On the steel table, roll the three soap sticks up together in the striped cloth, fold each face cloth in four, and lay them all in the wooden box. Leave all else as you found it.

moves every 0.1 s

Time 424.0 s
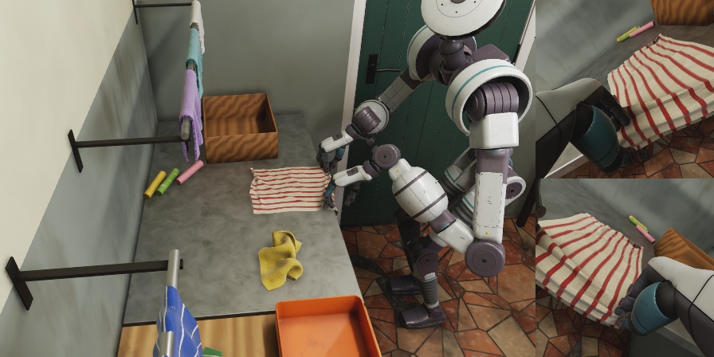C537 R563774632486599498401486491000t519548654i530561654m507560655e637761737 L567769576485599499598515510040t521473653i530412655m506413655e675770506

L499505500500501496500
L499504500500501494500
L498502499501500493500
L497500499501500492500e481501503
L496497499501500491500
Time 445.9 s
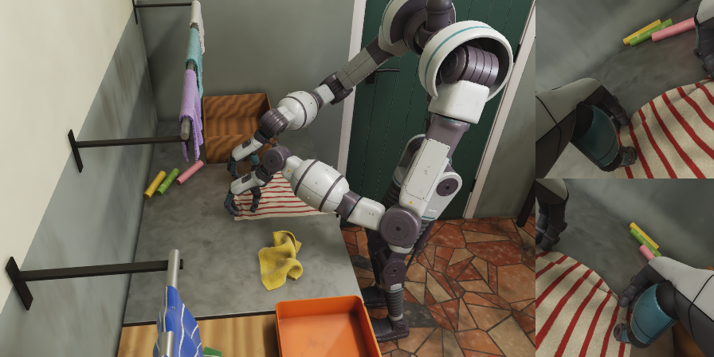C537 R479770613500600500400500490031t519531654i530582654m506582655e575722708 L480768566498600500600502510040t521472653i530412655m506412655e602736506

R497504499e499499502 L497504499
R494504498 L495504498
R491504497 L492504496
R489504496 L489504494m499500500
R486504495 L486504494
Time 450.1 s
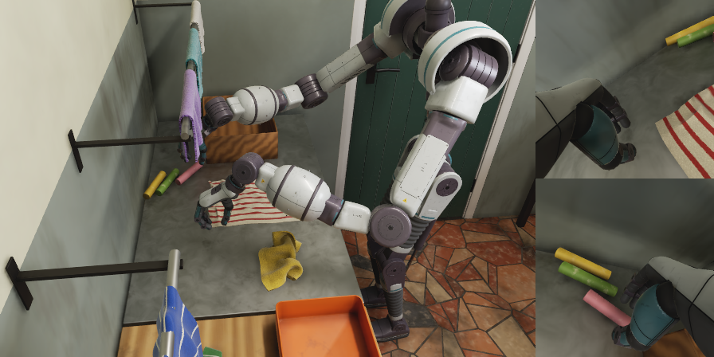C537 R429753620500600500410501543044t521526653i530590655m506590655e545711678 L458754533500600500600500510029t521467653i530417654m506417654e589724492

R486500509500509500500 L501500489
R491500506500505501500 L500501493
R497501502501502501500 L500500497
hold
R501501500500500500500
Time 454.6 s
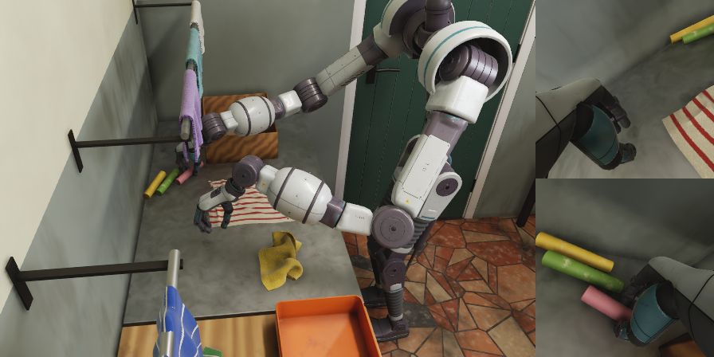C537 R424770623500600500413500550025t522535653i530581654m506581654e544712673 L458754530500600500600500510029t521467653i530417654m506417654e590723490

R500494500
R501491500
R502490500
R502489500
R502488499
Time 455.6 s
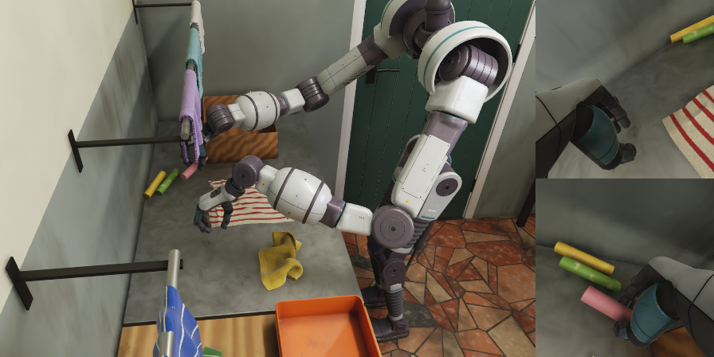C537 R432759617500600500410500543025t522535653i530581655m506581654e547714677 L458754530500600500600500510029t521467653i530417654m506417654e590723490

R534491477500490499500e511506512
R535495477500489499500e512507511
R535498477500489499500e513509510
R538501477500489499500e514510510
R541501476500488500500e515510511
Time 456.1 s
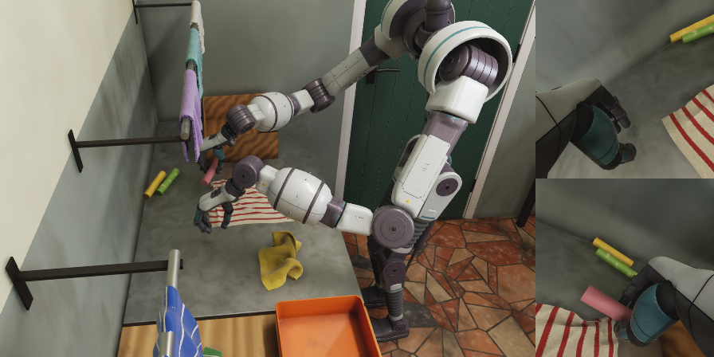C537 R451757605500600500403500525025t522535653i530581655m506581654e554718683 L459754530500600500600500510029t521467653i530417654m506417654e590723490

R543500476500486500500e516508512
R546502476500486499500e516508511
R546502477499487499500e515508510
R545504477499487499500e515508509
R541503480500489499500e513507507
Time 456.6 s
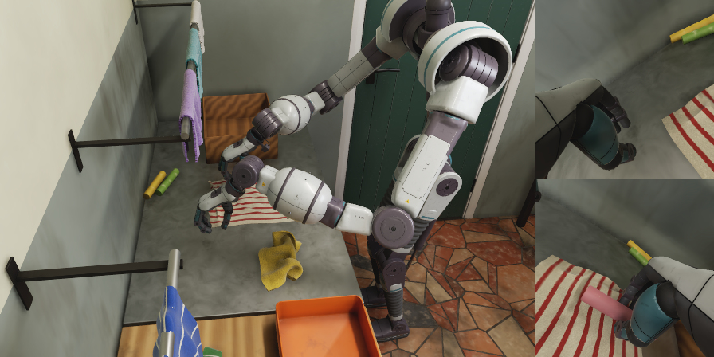C537 R475757593499600500400499501025t522535653i530581655m506581654e563723689 L459754530500600500600500510029t521467653i530417654m506417654e590723490

R537503483500491499500e511505505
R532504487500494499500
R526506491500496499500t499507498i500494498
R520510494
R517516497
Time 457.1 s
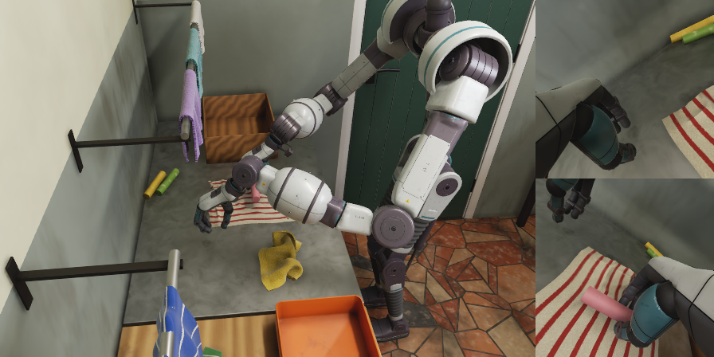C537 R490760587500600500400500490025t521535653i530580654m506581654e569726691 L458754530500600500600500510029t521467653i530417654m506417654e590723490

R511516498
R505513499
R502510499
R501509500t501508499
R500507500
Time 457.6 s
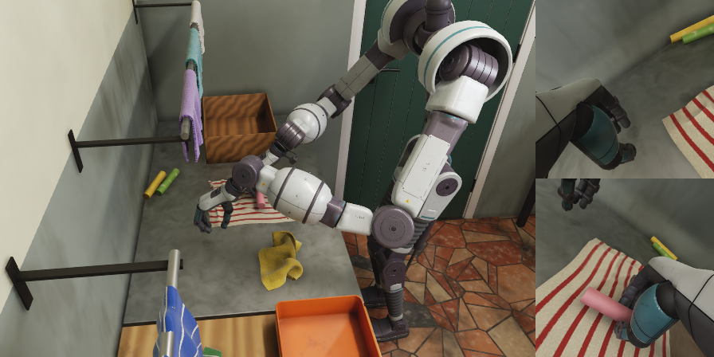C537 R494767586500600500400500490025t521535653i530580654m506581654e572728691 L458754530500600500600500510029t521467653i530417654m506417654e590723490

R499506500
R499504500
R500503501
hold
Rt501509498i500495499
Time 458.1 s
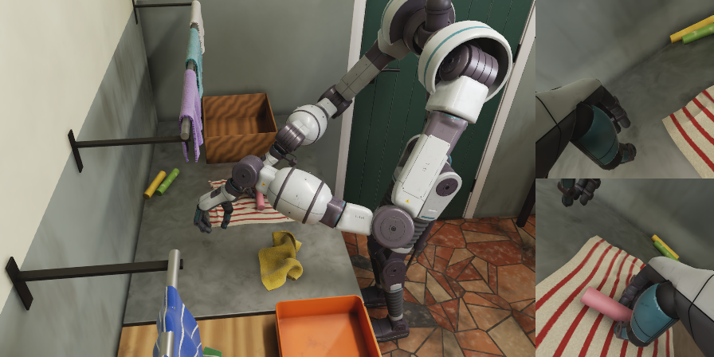C537 R494769586500600500400500490025t521535653i530580654m506581654e573729691 L458754530500600500600500510029t521467653i530417654m506417654e590723490

hold
hold
Rt501508498i500496499m500497499
Rt501502499i499500500m500501500
Rt501496500i500505500m500504500
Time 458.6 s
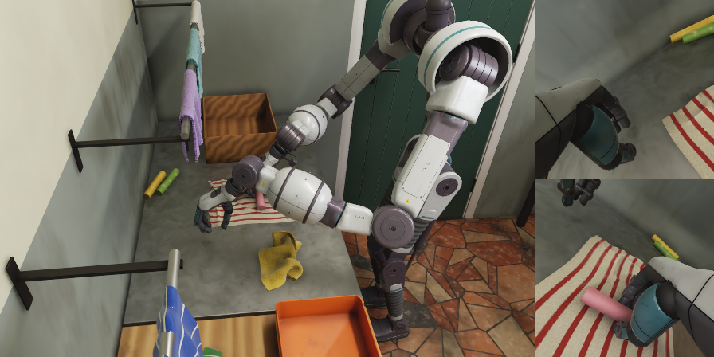C537 R494769586500600500400500490026t521535653i530581654m506582654e573729691 L458754530500600500600500510029t521467653i530417654m506417654e590723490

Rt500494500i500506500m500505500
Rt500494500m500504500
Rt500497500
hold
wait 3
R500498500t500497500i500503500m500503500
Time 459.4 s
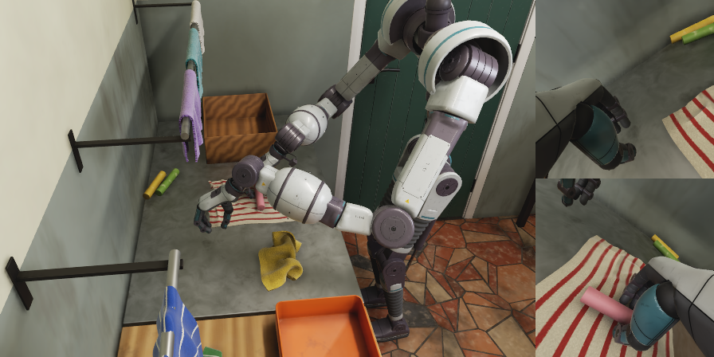C537 R494769586500600500400500490038t521529653i530587654m506587654e573729691 L458754530500600500600500510029t521467653i530417654m506417654e590723490

R500496500
R500494500m500503500
R500493500e495497502
R499491500
R499489500
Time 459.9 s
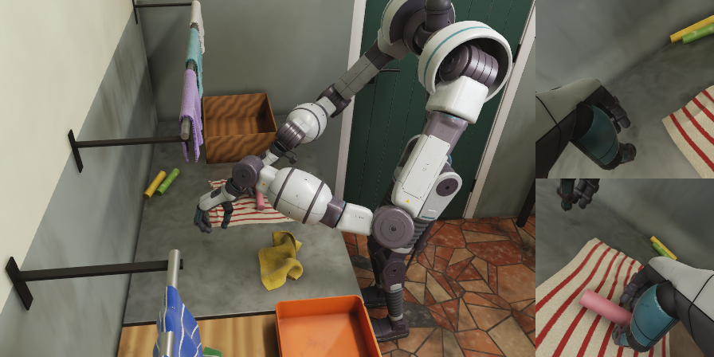C537 R494766586500600500400500490043t521526653i530590654m506590654e571728691 L459754530500600500600500510029t521467653i530417654m506417654e590723490

R497488499
R495487500
R486486503500501500500
R477484505500503500500
R470486506500504500500
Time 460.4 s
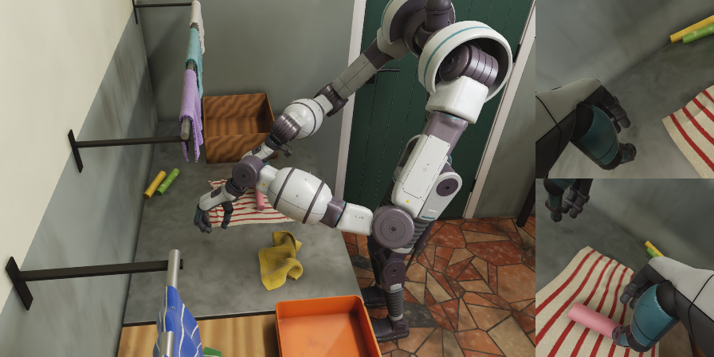C537 R488759587500600500400500492044t521526653i530590654m506590654e567726690 L459754530500600500600500510029t521467653i530417654m506417654e590723490

R467490507500504500500e484491494
R464495508500505500500e484490494
R460496509500506500500e484491492
R457498510500506500500e483491489
R454499511500507501500e482491488
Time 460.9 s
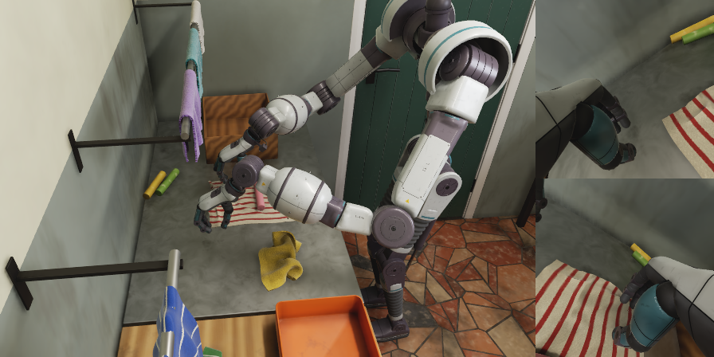C537 R468756592501600500400501502044t521526653i530590654m506590654e558721685 L459754530500600500600500510029t521467653i530417654m506417654e590723490

R449498512500508501500e481489486
R448498513500508501500e480487484
R448498513500508501500e479486483
R448499513500508501500e478485482
R450500512500507501500
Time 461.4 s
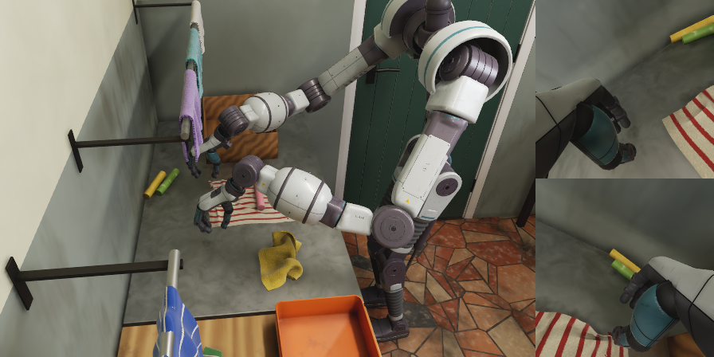C537 R441755598501600500401501516044t521526653i530590654m506591654e547714676 L459754530500600500600500510029t521467653i530417654m506417654e590723490

R452499512500507501500
R456499510500506501500
R461499509500506502500
R467499508501504502500
R473500507501503501500
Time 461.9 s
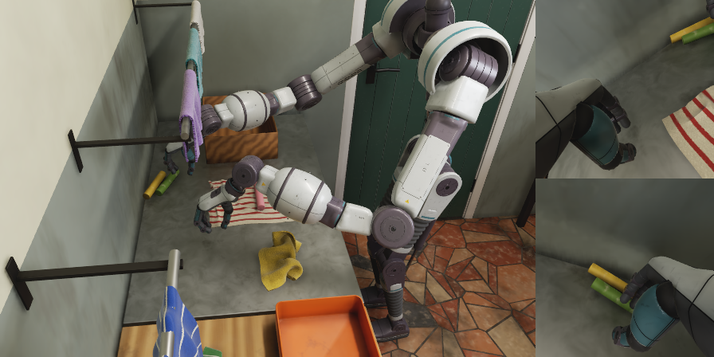C537 R419755604501600500404501526044t521526653i530590654m506591654e537705665 L458754530500600500600500510029t521467653i530417654m506417654e590723490

R479501505500502501500
R484502503
R488505502
R489506502500501501500
R490508502
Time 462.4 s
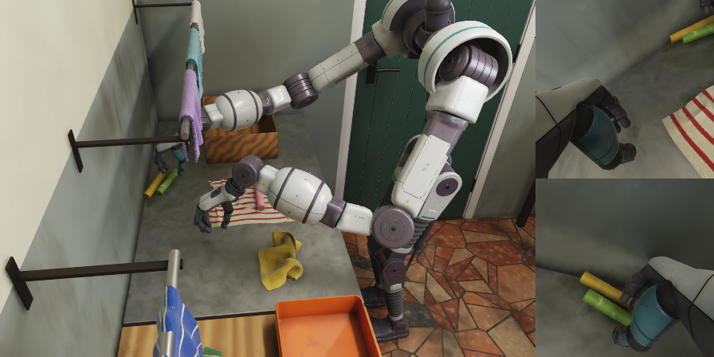C537 R410757605501600500404501529044t521526653i530590654m506591654e533701660 L458754530500600500600500510029t521467653i530417654m506417654e590723490

R491508501
R494507501
R496505501
hold
hold
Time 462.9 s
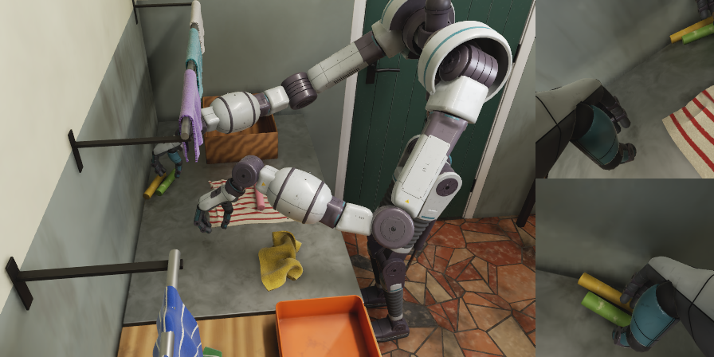C537 R407760606500600500404500529044t521526653i530590654m506591654e532700657 L458754530500600500600500510029t521467653i530417654m506417654e590723490

hold
hold
R499503500
R499506500
R499508500
R499508500
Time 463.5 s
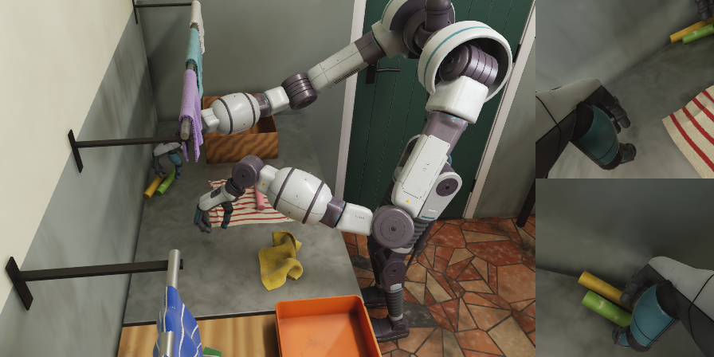C537 R407762606500600500404500529044t521526653i530590654m506591654e532700656 L458754530500600500600500510029t521467653i530417654m506417654e590723490

R499508500e498497498
R499508500e499497499
R500506500e500500499
R502506499
R502505499
